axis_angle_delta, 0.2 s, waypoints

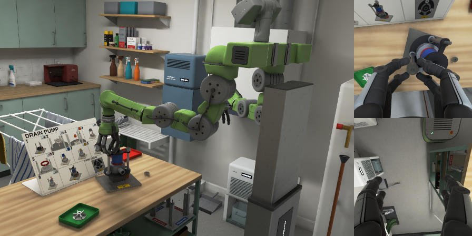R 465 -394 210, 0 0 -100, 0 100 0, 126, tips 18 -74 147, 18 74 147, -18 74 147, -18 -74 147. L 590 342 179, 0 0 -100, -1 -100 0, 14, tips 19 15 147, 18 -15 147, -18 -15 147, -18 16 147. Base. Camera -619 1205 759, 65 -72 -26, -73 -68 5

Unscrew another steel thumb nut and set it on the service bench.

right position: 0.0 0.0 0.0
left position: 0.0 0.0 0.0; rotation: 0.01 0.12 0.99 0.3; gripper: 0.5; thumb: 0.0 -0.5 0.0; index: 0.0 0.5 0.0; middle: 0.0 0.6 0.0; ring: 0.0 -0.5 0.0
base: 0.0 0.0 0.0
